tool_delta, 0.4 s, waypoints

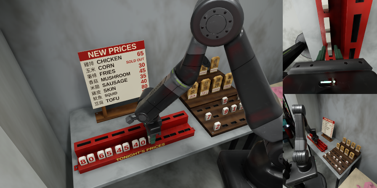R 8 663 534, 0 100 0, -33 0 94, 28. Base. Camera 685, -3 61 79, 100 5 0

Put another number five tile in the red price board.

R495502463 B500500500
